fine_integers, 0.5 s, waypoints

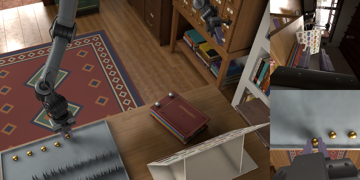R 114 -519 32, 0 0 -100, -33 -94 0, 20. L 430 260 225, 68 -73 -8, -2 -13 99, 29. Base. Camera 801 -876 1081, -43 53 -73, 79 62 -2
11402,-51923,3161,30958,-5292,11,1984,42964,26028,22548,16045,5432,6441,2856,0,0,0

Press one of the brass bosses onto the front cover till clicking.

14727,-48057,10161,31222,-3389,-5,0,42987,26028,22458,16019,5437,6434,2856,-6,15,-3
